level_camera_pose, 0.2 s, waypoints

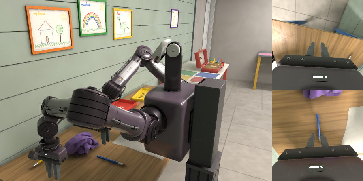R -153 584 985, 0 100 0, 47 0 88, 20. L -317 575 713, 0 100 0, -93 0 36, 22. Base. Camera 1486, 0 31 95, 100 0 0
R462646496500600500547500588020 L421644428500600500407500536022 B500500500

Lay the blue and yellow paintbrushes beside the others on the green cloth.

R463653496500600500547500588034
